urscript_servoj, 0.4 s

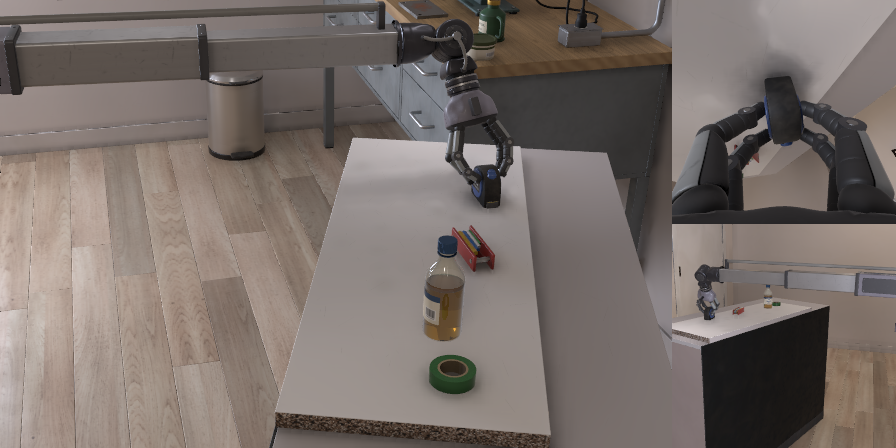R joints 50 295 316 -29 -79 1, 691 -947 76, -24 -45 -86, 69 -70 18, 31, tips 18 -25 146, 18 22 147, -18 25 147, -18 -22 147. Torso joints 861. Camera -839 -1549 818, 76 46 -46, 52 -86 1
servoj([0.8734, 0.295, 0.316, -0.5058, -1.3791, 0.0199])
rq_move(192)
set_thumb([0.018, -0.025, 0.146])
set_index([0.018, 0.022, 0.147])
set_middle([-0.018, 0.025, 0.147])
set_ring([-0.018, -0.022, 0.147])
set_torso([0.861])

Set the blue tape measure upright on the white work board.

servoj([0.8724, 0.294, 0.316, -0.5106, -1.3809, 0.0203])
rq_move(231)
set_thumb([0.018, -0.006, 0.140])
set_index([0.018, -0.002, 0.136])
set_middle([-0.018, -0.002, 0.136])
set_ring([-0.018, 0.002, 0.136])
